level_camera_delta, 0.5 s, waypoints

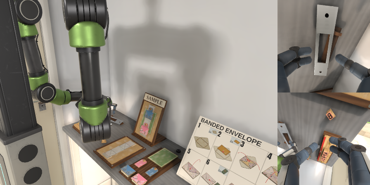R -241 621 1102, -6 94 34, -48 27 -83, 25, tips 0 -22 146, 12 21 146, -12 20 147. L -192 695 1341, 23 95 19, 60 -29 75, 47, tips 0 33 130, 12 -32 131, -12 -32 130. Base. Camera 727, 0 36 93, 100 0 0

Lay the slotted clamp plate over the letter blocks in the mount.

R500500500t500500500i500499500m500500500 L504525504501501500498t500499500i500500500m500500500 B500500500
